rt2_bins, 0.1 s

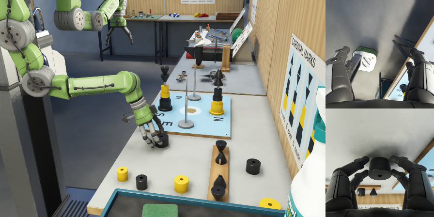R 510 -96 26, 42 2 -91, -4 100 0, 44, tips 18 -30 146, 18 30 146, -18 33 147, -18 -33 147. L 145 622 257, 0 0 -100, 97 23 0, 126, tips 18 74 147, 18 -74 147, -18 -74 147, -18 74 147. Base. Camera 715 -1093 598, -16 90 -40, 98 17 -1

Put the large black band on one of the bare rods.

0 129 130 139 128 127 129 238 128 124 129 128 135 130 128 134 130 128 122 130 128 128 128 128 128 128 0 128 128 128 128 128 128 128 128 128 128 128 128 128 128 128
